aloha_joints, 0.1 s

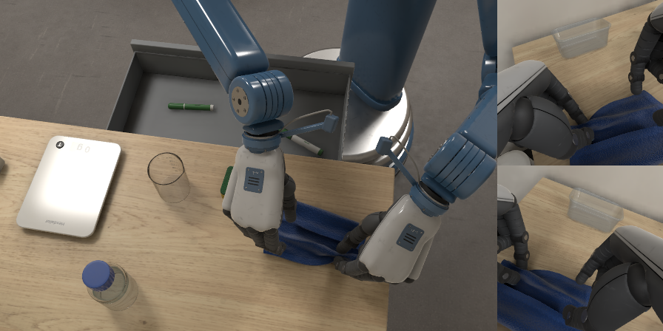R joints 71 -16 -92 66 -131 52 -119, 629 477 944, -15 21 -97, 81 58 0, 23, tips 21 35 176, 22 98 178, 9 62 105, -14 57 94, -30 55 85. L joints -13 25 35 119 39 -74 30, 563 575 921, 27 -35 -90, -81 -59 -1, 0, tips 24 -55 176, 23 -80 177, 9 -64 90, -14 -61 80, -31 -59 73. Torso joints 467. Camera 822 720 1816, -22 -40 -89, -82 57 -5
[-0.218, 0.444, 0.604, 2.073, 0.689, -1.295, 0.515, 0.00, 0.024, -0.055, 0.176, 0.023, -0.080, 0.177, 0.009, -0.064, 0.090, -0.014, -0.061, 0.080, -0.031, -0.059, 0.073, 1.243, -0.283, -1.603, 1.147, -2.280, 0.908, -2.076, 0.17, 0.021, 0.035, 0.176, 0.022, 0.098, 0.178, 0.009, 0.062, 0.105, -0.014, 0.057, 0.094, -0.030, 0.055, 0.085, 0.467]

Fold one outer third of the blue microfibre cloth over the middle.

[-0.220, 0.440, 0.601, 2.070, 0.685, -1.289, 0.512, 0.00, 0.022, -0.055, 0.176, 0.023, -0.079, 0.177, 0.009, -0.063, 0.095, -0.014, -0.059, 0.085, -0.030, -0.057, 0.077, 1.241, -0.284, -1.604, 1.144, -2.280, 0.906, -2.078, 0.17, 0.021, 0.036, 0.176, 0.021, 0.097, 0.178, 0.009, 0.062, 0.105, -0.014, 0.057, 0.093, -0.030, 0.055, 0.085, 0.466]
